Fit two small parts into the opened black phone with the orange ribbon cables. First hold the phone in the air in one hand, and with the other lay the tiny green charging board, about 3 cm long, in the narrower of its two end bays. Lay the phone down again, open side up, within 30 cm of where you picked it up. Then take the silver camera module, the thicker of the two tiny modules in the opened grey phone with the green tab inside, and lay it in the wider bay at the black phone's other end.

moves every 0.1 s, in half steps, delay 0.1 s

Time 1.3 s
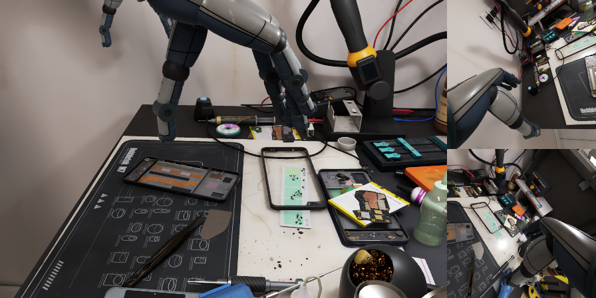C528 R503538333501600499594500533093t515490622i521603619m504605623r487605619l472601598e419437295 L465541427500600500406500467093t515510622i521397619m504395623r487394619l472398598e363478457

hold
R500506500 L500506500
R500518500e500518500 L500518500e500518500
R500534500e500536498 L500534500e500536500
R500546500e502544500 L500546500e500544500
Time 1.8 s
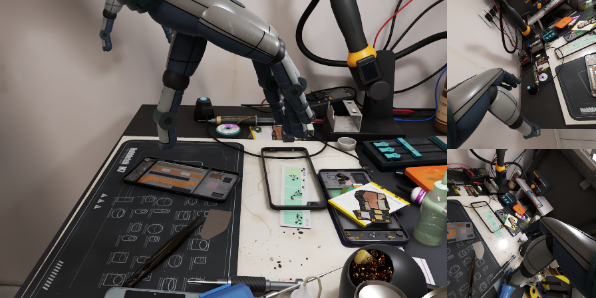C528 R503542333501600499594500533093t515490622i521603619m504605623r487605619l472601598e419441296 L465545427500600500406500467093t515510622i521397619m504395623r487394619l472398598e363482457

R502550500e503544505 L500552500e502542500
R500546500e503542505 L500548500e502542500
R500540500e500540502 L500540500e500540500
R500536500e498538500 L500536500e500538500
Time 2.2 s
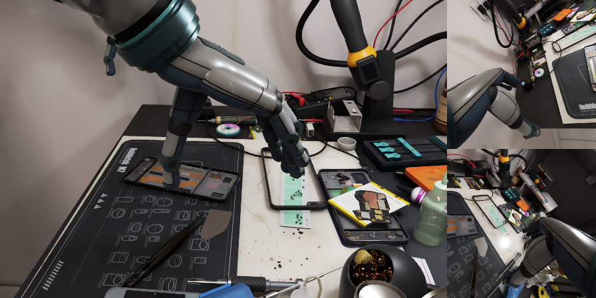C528 R503553333500600499594500533093t515490622i521603619m504605623r487605619l472601598e419451296 L465556427500600500406500467093t515510622i521397619m504395623r487394619l472398598e364491457

R500536500e498538498 L500534500e500538500
R500528500e495536493 L500528500e498538500
R500512500e495522493 Le498522500
hold
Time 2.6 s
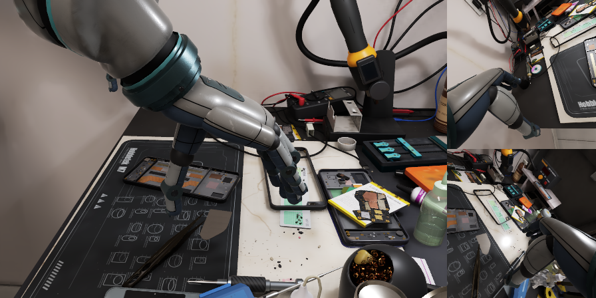C528 R503559333501600499594500533093t515490622i521603619m504605623r487605619l472601598e419458295 L465561427500600500406499467093t515510622i521397619m504395623r487394619l472398598e363498457

hold
hold
hold
hold
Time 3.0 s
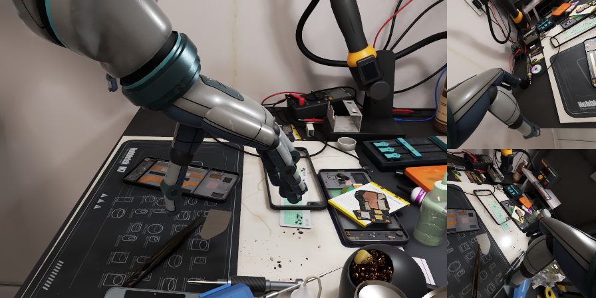C528 R503558333501600499594500533093t515490622i521603619m504605623r487605619l472601598e419458295 L465561427500600500406500467093t515510622i521397619m504395623r487394619l472398598e363498457

Li499500500m500505501r500501500
Li497500500m500526499r500518503l500506503
Li496500500m501553484r501548496l501526507
Li496500500m502557468r502562475l507555495
Lm502539467r503550462l509558475
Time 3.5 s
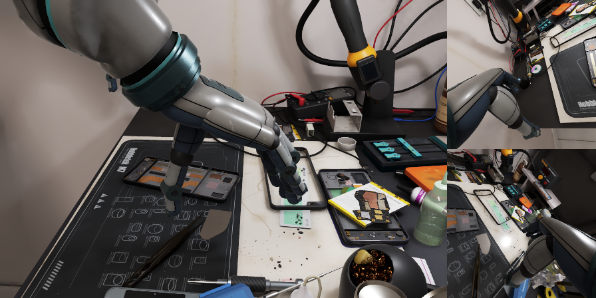C528 R503558333501600499594500533093t515490622i521603619m504605623r487605619l472601598e419458295 L465561427500600500406500467078t515510622i518397619m505437616r488430620l472416605e363498457

Li498500500r502526465l507539468
Lm501505491r501508484l503515478
Lr501502496l502503493
Lr501501497l502501497
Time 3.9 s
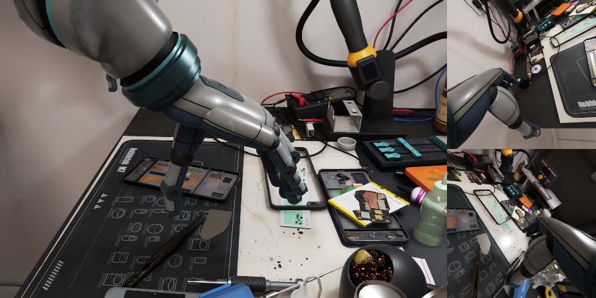C528 R503558333501600499594500533093t515490622i521603619m504605623r487605619l472601598e419458295 L465561427500600500406500467065t515510622i515397619m506464587r491468583l481467575e363498457

Rr500499500 Lr501501495l502500496
Ri501500500m501500500r500482503l500494503 Lr500501497l501500498
Ri502500500m502500500r501452496l501474507 Lr500501498l501500499
Ri502500500r502439475l507445495 Ll500500499
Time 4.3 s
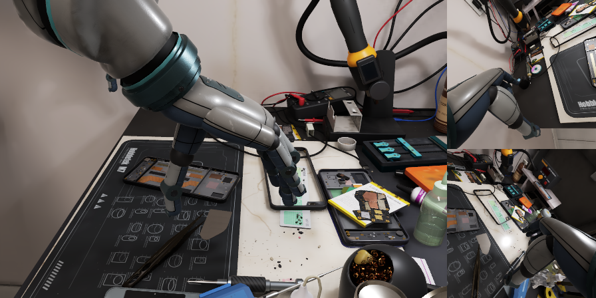C528 R503558333501600499594500533093t515490622i522603619m505605623r488583622l472592603e419458295 L465561427500600500406500467065t515510622i515397619m507464587r491469579l482468572e363498457

Rr503450462l509442475
Rr503474464l507463469 Lr500500499
Rr501491480
Rr501497492l503496489
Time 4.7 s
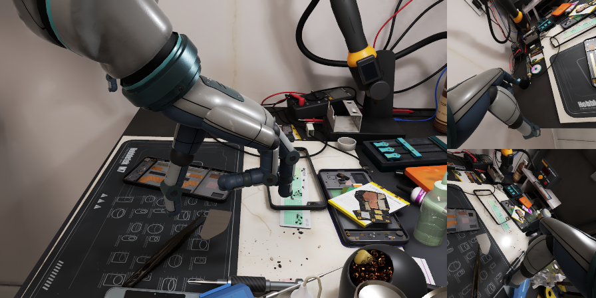C528 R503558333501600499594500533093t515490622i523603619m506605623r491532581l480535576e419458295 L465561427500600500406500467065t515510622i515397619m507464587r491469579l482468570e363498457

Rr500499497l502498495
Rl502498496 L504498499500500498500
Rr500500499 L513496496501502494500
L526490491505506487500e512482492
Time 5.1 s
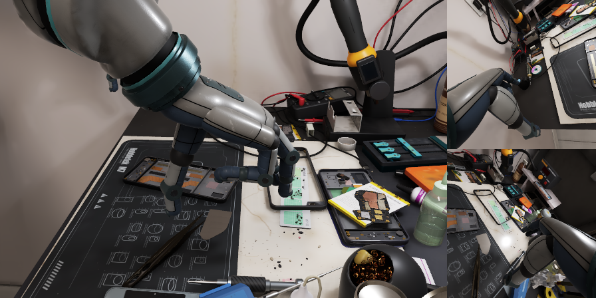C528 R503558333501600499594500533093t515490622i523603619m506605623r491531578l481532571e419458295 L466561427502600500405502468065t515510622i515397619m507464587r491469578l482468570e364498457

L538484485506508481500e517468485
L545478478505512476500e520462481
L550474471505516474500e523456476
L550470465505522473500e522448470
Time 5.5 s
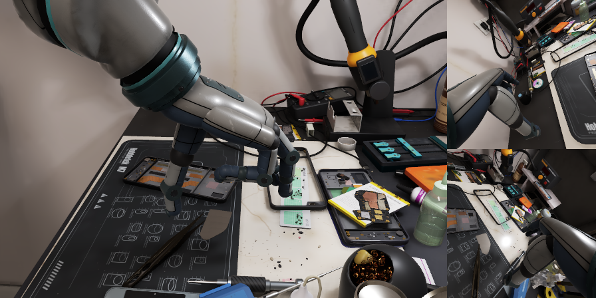C528 R503558333501600499594500533093t515490622i523603619m506605623r491531578l482532570e419458295 L476556422518598504405519477065t515510622i515397619m507464587r491469578l482468570e368489453

L545470458503528474500e519444463
L533474453502532478500e518442457
L519480453501534486500e515440452
L504486456501536494500e511440445
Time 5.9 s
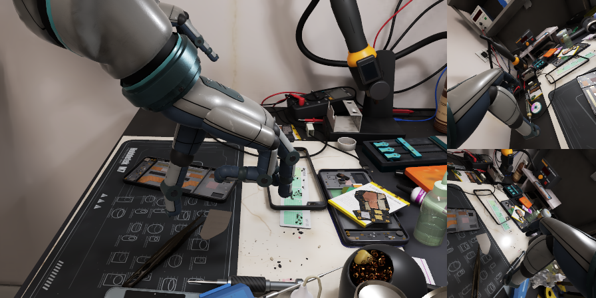C528 R503558333501600499594500533093t515490622i523603619m506605623r491531578l482532570e419458295 L485550412534594499406534500065t515510622i515397619m507464587r491469578l482468570e373476443

L491494464502536502500e507442442
L476500477502532511500e503446440
L465504491503528519500
L456506504505522525500
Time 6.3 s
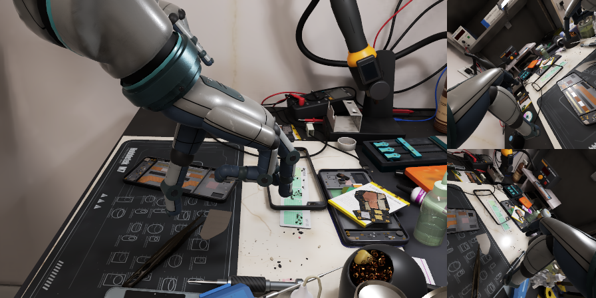C528 R503558333501600499594500533093t515490622i523603619m506605623r491531578l482532570e419458295 L480550407526596494407527524065t515510622i515397619m507464587r491469578l482468570e373464430

L455504514507514526500
L454504518507510526500e493470450
L459502521506506523500e493480462
L468500520506502520500e496484469
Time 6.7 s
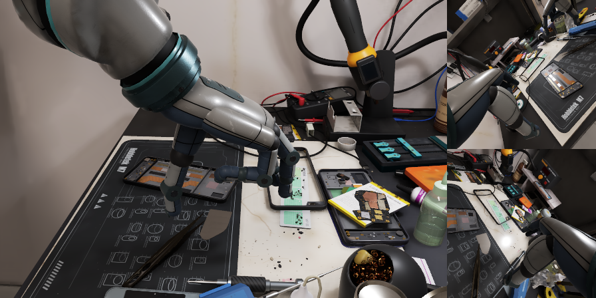C528 R503558333501600499594500533093t515490622i523603619m506605623r491531578l482532570e419458295 L469551410508600497406508533065t515510622i515397619m507464587r491469578l482468570e372458419

L479498514506500513500e498488477
L491498506e500494488
Le501498496
hold
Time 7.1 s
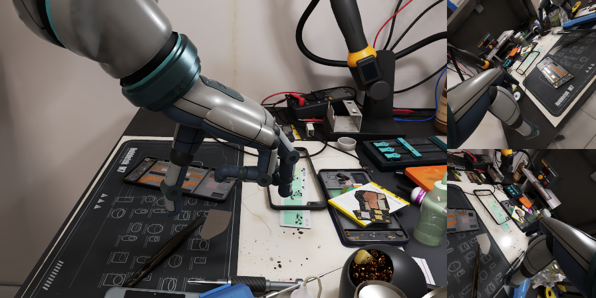C528 R503558333501600499594500533093t515490622i523603619m506605623r491531578l482532570e419458295 L466550412502600500406502533065t515510622i515397619m507464587r491469578l482468570e372456416

hold
R492502523500486500500t500505501i500498501m500498501 L498506487t500488500i500511503
R485504548500472500500t500521503i500491503m500489502r500499497l501500498 L497510473
R481504555500468500500t500505501i500498501m500497500r500500499l501500500 L495514464t500489500i500510503
R481504557502466500500t501521500i500491502m500489500r500499497l501500498 L493516460t500492496i499508497
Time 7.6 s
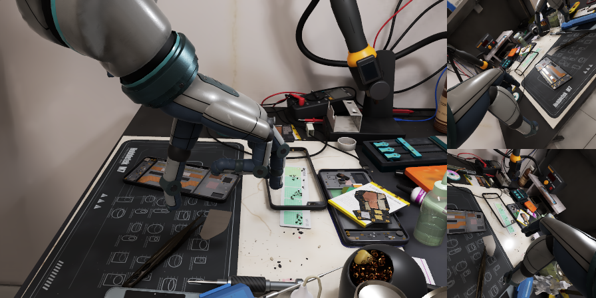C528 R500559342501600499588500548081t515503624i523598621m506598624r491531577l482532569e422459292 L465552408502600500406502533048t515499622i515407622m507464587r491469578l482468570e372455415

R481504557502466500500t500493498i500501500m500502499r500500501l500501502 L496518456t500489487i501513484
R481504555502468500500t500506500i500494502m500496500r500500499l501500500 L497520453t500490487i501512484
R483504558502466500500t499487498i500504499m500505499r500501501l500501502 L497524455t501490489i502509488
R481506557502466500500 L498526457t502488493i502509496
